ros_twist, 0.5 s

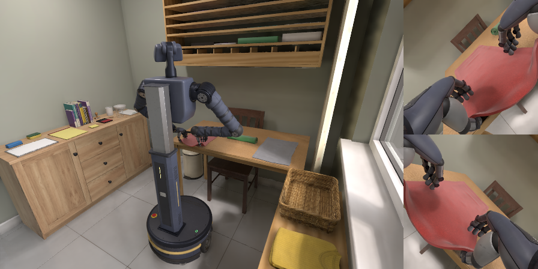R 321 -61 70, 24 -1 -97, 96 14 24, 43, tips 15 17 124, 21 75 125, 4 75 125, -13 77 122, -28 74 109. L 336 120 71, 24 -3 -97, -92 30 -24, 47, tips 15 -15 124, 21 -80 126, 4 -75 125, -12 -76 121, -27 -84 111. Base. Camera -1065 -738 788, 83 40 -39, 42 -91 -3

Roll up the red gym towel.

right_twist: {linear: {x: -0.011, y: -0.004, z: -0.004}, angular: {x: 0.00, y: 0.10, z: 0.00}}
right_gripper: {position: 0.027}
right_thumb: {thumb_x: 0.000, thumb_y: 0.014, thumb_z: 0.000}
right_index: {index_x: 0.000, index_y: -0.016, index_z: 0.000}
right_middle: {middle_x: 0.000, middle_y: -0.016, middle_z: 0.000}
right_ring: {ring_x: 0.000, ring_y: -0.018, ring_z: 0.000}
right_little: {little_x: 0.000, little_y: -0.016, little_z: 0.000}
left_twist: {linear: {x: -0.011, y: 0.002, z: -0.003}, angular: {x: 0.00, y: 0.10, z: 0.00}}
left_gripper: {position: 0.031}
left_thumb: {thumb_x: 0.000, thumb_y: -0.012, thumb_z: 0.000}
left_index: {index_x: 0.000, index_y: 0.017, index_z: 0.000}
left_middle: {middle_x: 0.000, middle_y: 0.016, middle_z: 0.000}
left_ring: {ring_x: 0.000, ring_y: 0.016, ring_z: 0.000}
left_little: {little_x: 0.000, little_y: 0.000, little_z: 0.000}
cmd_vel: {linear: {x: 0.000, y: 0.000}, angular: {z: 0.000}}
